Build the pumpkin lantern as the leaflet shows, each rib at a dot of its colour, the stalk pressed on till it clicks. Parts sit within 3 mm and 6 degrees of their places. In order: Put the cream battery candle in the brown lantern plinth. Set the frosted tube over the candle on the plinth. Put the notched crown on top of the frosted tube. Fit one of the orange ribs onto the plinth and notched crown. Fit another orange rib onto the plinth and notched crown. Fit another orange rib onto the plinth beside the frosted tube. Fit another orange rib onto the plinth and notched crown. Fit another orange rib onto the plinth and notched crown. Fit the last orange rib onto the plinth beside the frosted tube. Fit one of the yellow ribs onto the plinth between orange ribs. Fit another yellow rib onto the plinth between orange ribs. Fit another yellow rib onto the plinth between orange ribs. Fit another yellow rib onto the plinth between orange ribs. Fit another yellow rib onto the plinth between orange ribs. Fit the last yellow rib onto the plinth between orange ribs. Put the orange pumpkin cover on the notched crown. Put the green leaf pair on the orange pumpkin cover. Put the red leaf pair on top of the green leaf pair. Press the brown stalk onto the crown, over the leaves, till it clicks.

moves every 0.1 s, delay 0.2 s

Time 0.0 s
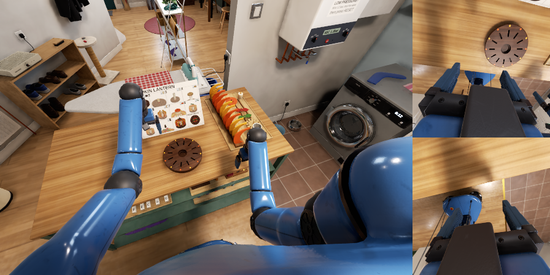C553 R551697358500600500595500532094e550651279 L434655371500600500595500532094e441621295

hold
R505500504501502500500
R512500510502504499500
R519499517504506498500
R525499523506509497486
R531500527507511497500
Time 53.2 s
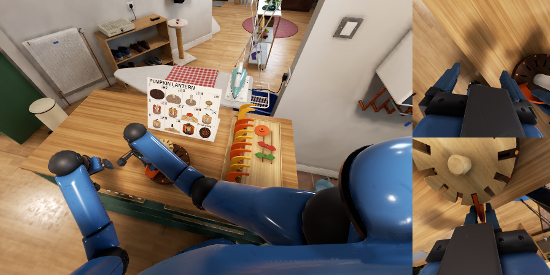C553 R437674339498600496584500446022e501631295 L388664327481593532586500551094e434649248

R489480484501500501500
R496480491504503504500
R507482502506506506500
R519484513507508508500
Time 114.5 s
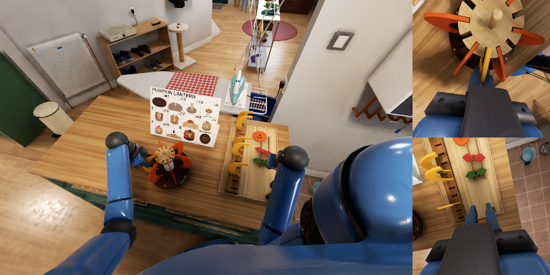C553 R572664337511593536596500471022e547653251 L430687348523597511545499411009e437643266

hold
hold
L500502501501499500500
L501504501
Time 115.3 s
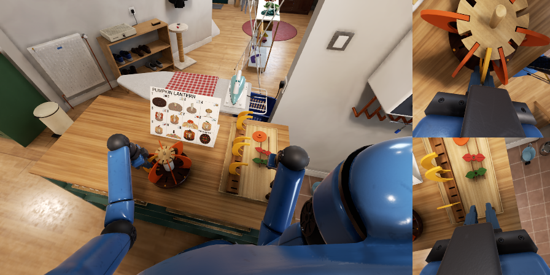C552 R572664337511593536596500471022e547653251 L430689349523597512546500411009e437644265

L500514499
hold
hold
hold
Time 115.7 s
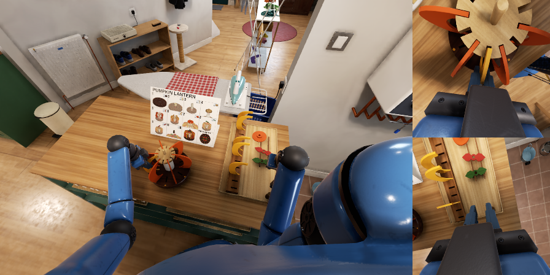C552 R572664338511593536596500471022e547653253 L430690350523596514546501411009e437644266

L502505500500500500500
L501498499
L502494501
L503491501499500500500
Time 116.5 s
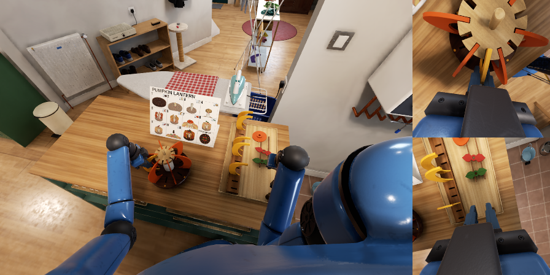C553 R572664337511593536596500471022e547653251 L430688349523596513547500411009e437644265

hold
hold
L500500501
hold
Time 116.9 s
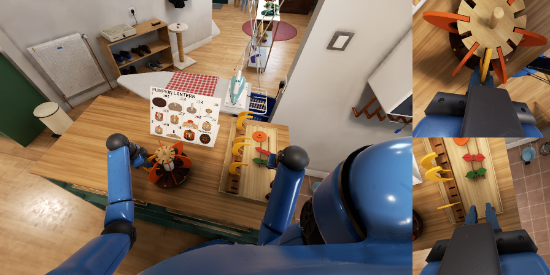C553 R572664337511593536596500471022e547653251 L430688349523596513546500411009e437644265

hold
hold
L495501497503500495500
L491503495505501490500
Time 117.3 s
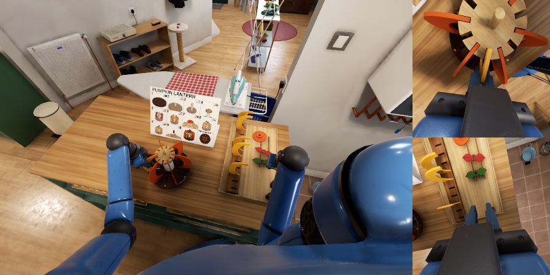C552 R572664337511593536596500471022e547653251 L430688349523596513546500411009e437643265

L494507496504501492500
L498510498501500497500
L499507499
L498502499
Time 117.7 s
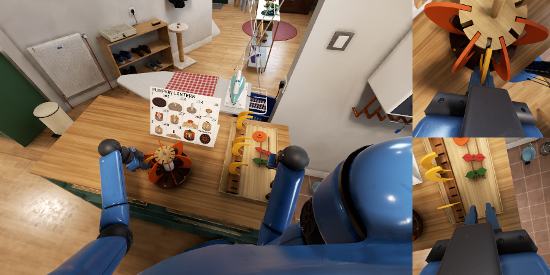C552 R573664337511593536596500471022e547653251 L428691347533593517546500411009e435644262

L497500498
L497500498499500501500
L500500500498500505500
L503500502496500509500
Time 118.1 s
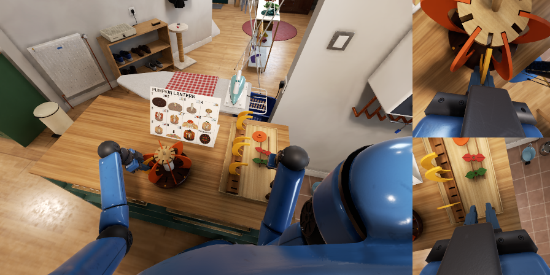C553 R572664337511593536596500471022e547653251 L427691347533593517546500411009e434645262

L505502503496500509500
L505505503497500507500
L504507502498500505500
L503506501498500503500
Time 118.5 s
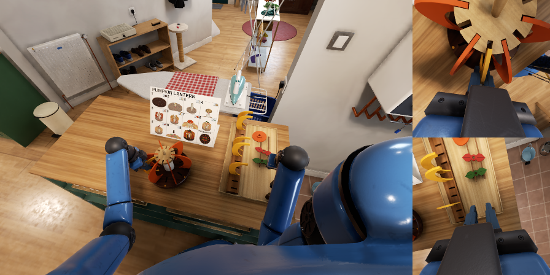C553 R572664337511593536596500471022e547653251 L429692348522597512546501411009e437644264

L501503500
hold
hold
L501503500
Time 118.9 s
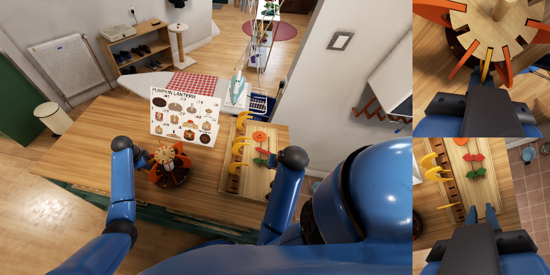C552 R572664337511593536596500471022e547653251 L429693349519598510546501411009e438643266

L501503500500500500512
hold
hold
L500503500500500499500
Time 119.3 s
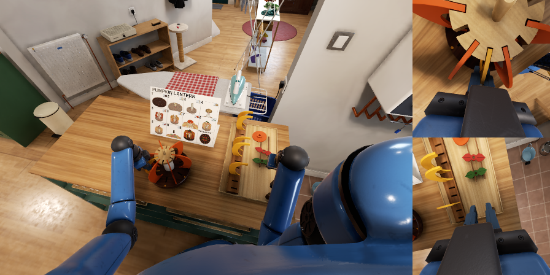C552 R572664337511593536596500471022e547653251 L430693349518598510546501411009e438644265

hold
hold
L500498500
L500493499
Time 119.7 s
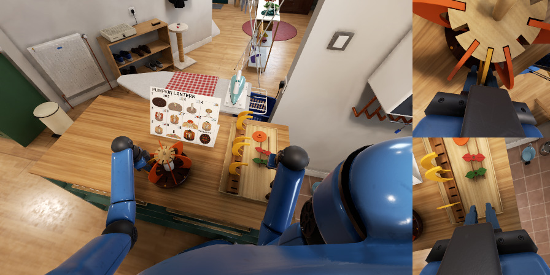C553 R572664337511593536596500471022e547653251 L430694348519598510546500411021e438644265

L500487499
L500482500
L500478500
L500473501
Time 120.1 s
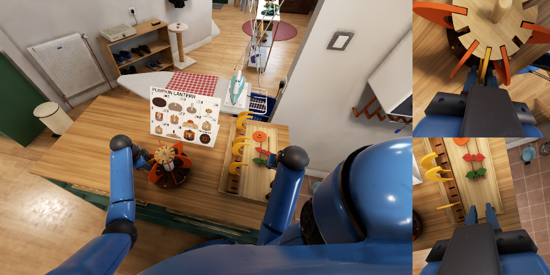C552 R572664337511593536596500471022e547653251 L430689348519598510546500411021e438643266

L502470501
L513472500501502500500
L525475499502504500500
L537479499503506500500
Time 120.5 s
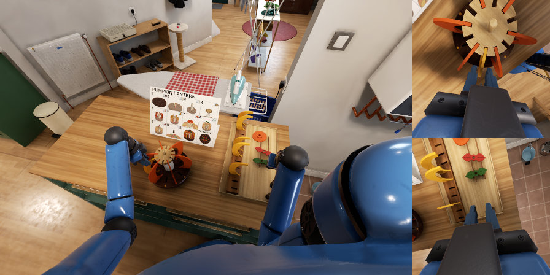C553 R572664337511593536596500471022e547653251 L432677348519598511545501411021e438642267

L546483499503508499500
L554488499502510499500
L560491500501511500500
L564494501501512500500
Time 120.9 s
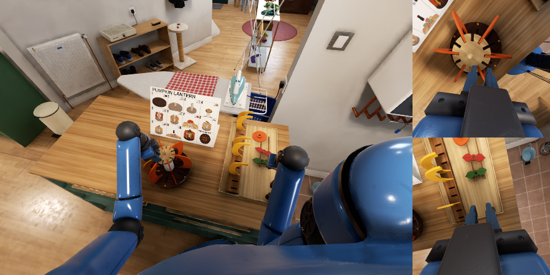C552 R572664337511593536596500471022e547653251 L451669349521597513534505406021e444643268

L565496501500512500500
L565498500499513500500
L565499500499513499500
L565501501499513499500
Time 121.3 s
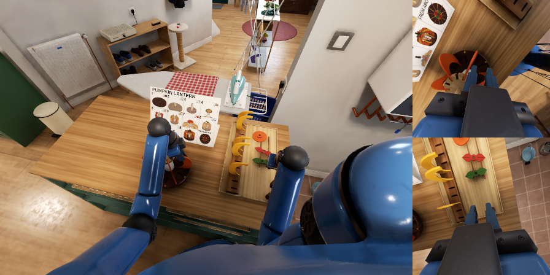C553 R572664337511593536596500471022e547653251 L480667349522597509516505401021e455640271

L566503500498513499500
L565504500498512499500
L562505501498511499500
L558507501499511498500
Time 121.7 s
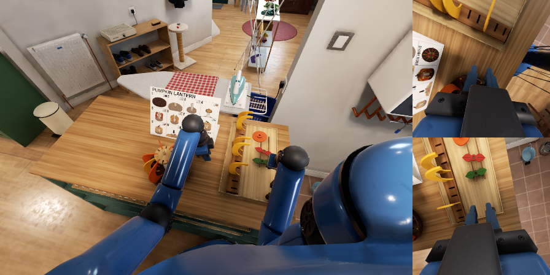C553 R572664337511593536596500471022e547653251 L509668350524597501496502400021e468634278

L553508501499509498500
L543510501499507499500
L532511501499506499500
L517512501
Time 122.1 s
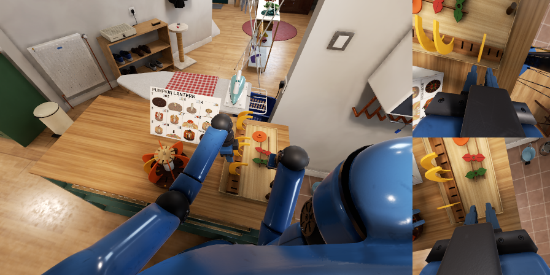C553 R572664337511593536596500471022e547653251 L533672351525597495482500402021e480624284

L504513501
L498511500
L498506500
L499503500
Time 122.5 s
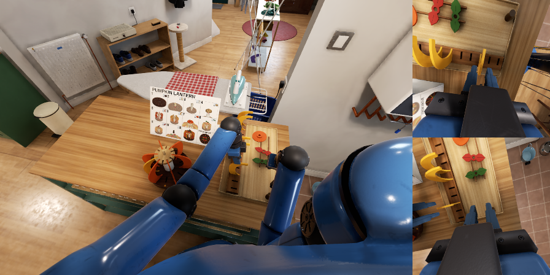C553 R572664337511593536596500471022e547653251 L537678351525597494479500402021e482622285

hold
hold
hold
hold
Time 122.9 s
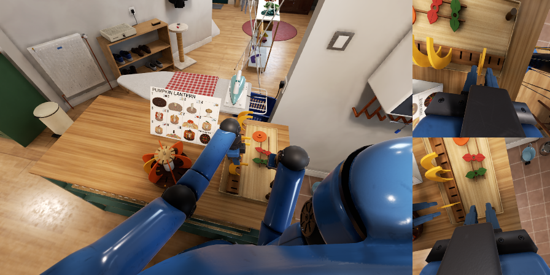C553 R572664337511593536596500471022e547653251 L537678351525597494479500402021e482622285

hold
hold
L500499499
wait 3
L500505500
L500512500
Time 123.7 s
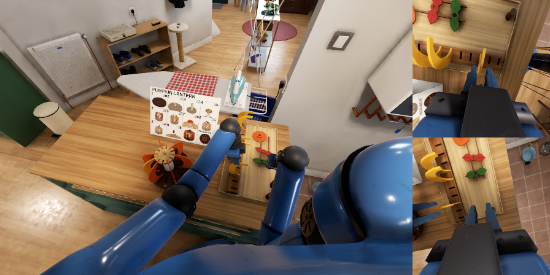C553 R572664337511593536596500471022e547653251 L537678351525597494480500402021e482622285

L500521500
L500527500
L499527500
L499524500
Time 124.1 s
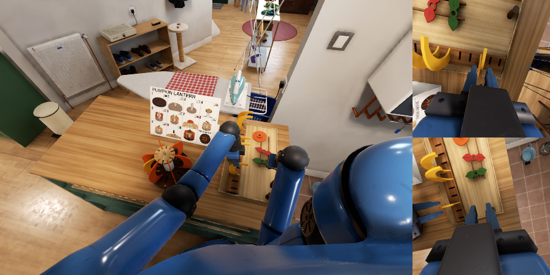C553 R572664337511593536596500471022e547653251 L537685351525597494480499402021e482621286

L500516500
L501508500501500500478
L501503499
L500501499500500500500
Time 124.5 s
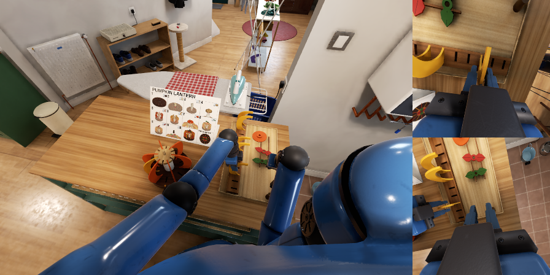C553 R572664337511593536596500471022e547653251 L537694351525597494479500402021e483619287

hold
hold
L500497500
L500493500
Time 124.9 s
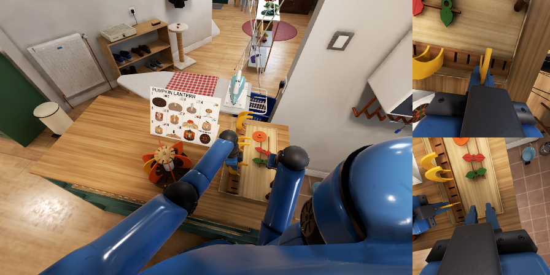C552 R572664337511593536596500471022e547653251 L537695351525597495479500402009e483619287

L500488500
L500485499
L500481500
L497480499500499500500
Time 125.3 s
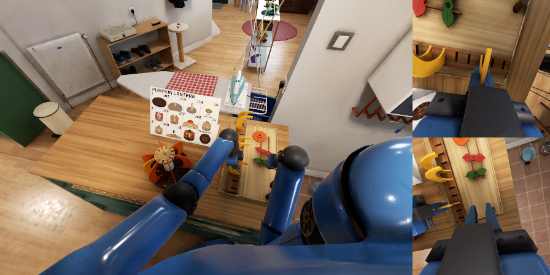C553 R572664337511593536596500471022e547653251 L537691351525597495480500402009e483621286

L483484492498494502500
L467490483497487504500
L453496477496481506500
L444499473496476507500
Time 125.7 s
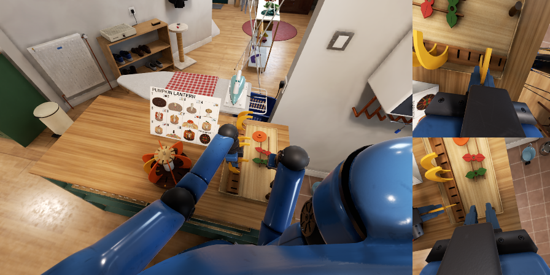C553 R572664337511593536596500471022e547653251 L532684348524597495486498401009e477629280

L440502471496471508500
L438504472496468509500
L437505474497465509500
L436505476498463509500
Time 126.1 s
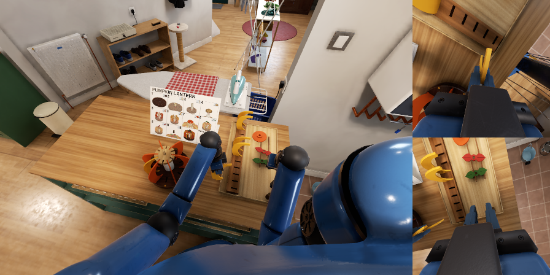C552 R572664337511593536596500471022e547653251 L508683336515599498526494404009e465642265

L435504480500463508500
L434503485502463507500
L436501491503464505500
L439498500505466503500
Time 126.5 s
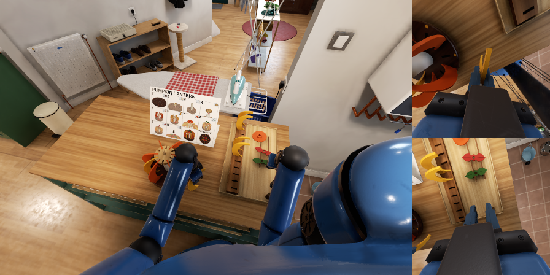C553 R572664337511593536596500471022e547653251 L480685326504600502573498432009e454650250

L449496513509469500500
L459495524512473497500
L471495529513478495500
L481498528511484495500
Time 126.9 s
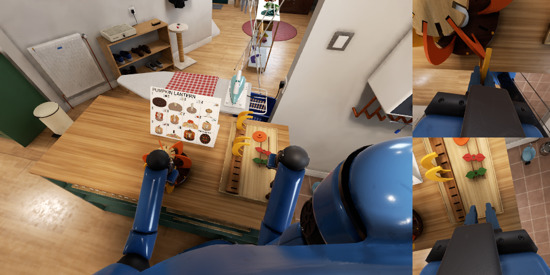C552 R572664337511593536596500471022e547653251 L456684328500599513597503475009e449651245

L490505517507491497500
L497510506
L499510500
L500507500
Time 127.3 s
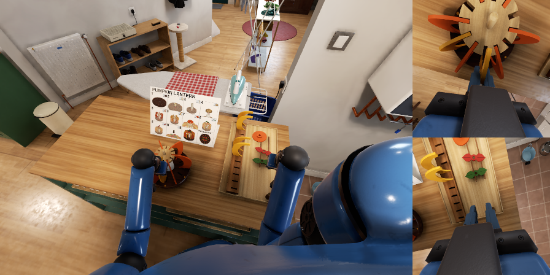C553 R572664337511593536596500471022e547653251 L448685337502597526600500495009e448651245

hold
L500501500
hold
hold
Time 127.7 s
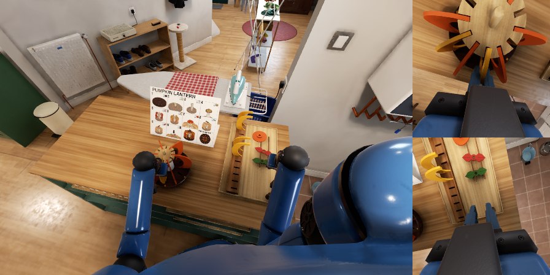C553 R572664337511593536596500471022e547653251 L448687337501597526600500495009e447651244

L500503500
L500506500
L500506500
L500506501
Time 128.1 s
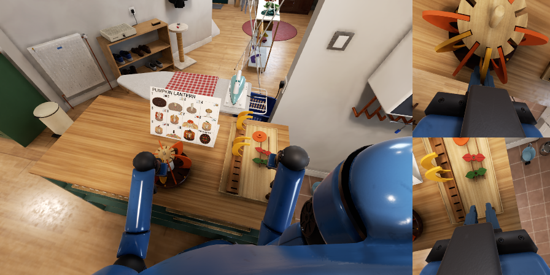C553 R572664337511593536596500471022e547653251 L448689337501597526600500495009e448651244

L500510501
L500513500
L500509500
hold
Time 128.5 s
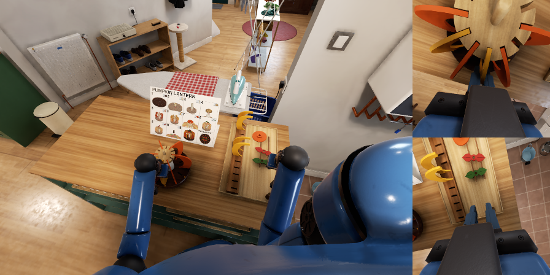C552 R572664337511593536596500471022e547653251 L448693337501597526600500495009e447651244

hold
L500502500500500500512
hold
hold
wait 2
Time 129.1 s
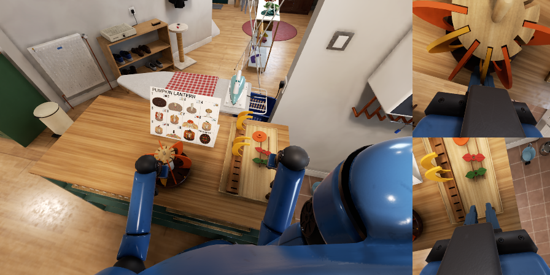C552 R572664337511593536596500471022e547653251 L448693337501596526600500495009e447651243

hold
R497500505500504503500 L500497499
R491502514500512508500 L500494495
R484505524499520513500 L500490490
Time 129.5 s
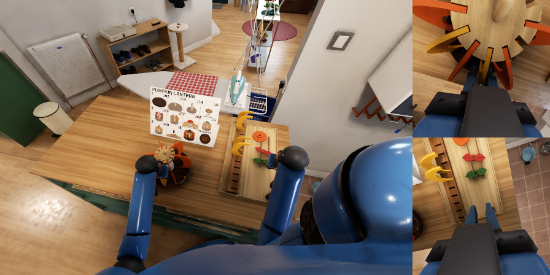C553 R572664338510593535595502469022e548653252 L448693337501596526600500495021e448651243

R479507533498527517500 L499487486
R476507538496532520500 L498484482
R473507541494535521500 L498482478
R471508543492537521500 L497487472500499500500
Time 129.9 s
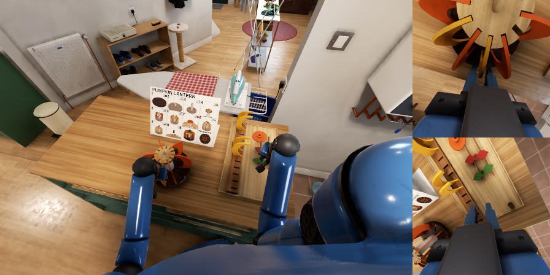C553 R563667351500595530573521435022e551653267 L448688331501596527600500495021e447652238

R471508543490538521500 L493497463501497500500
R473507540488537519500 L489508456503495500500
R475506536486535516500 L487516451504493500500
R478506530486530512500 L487520450504492500500
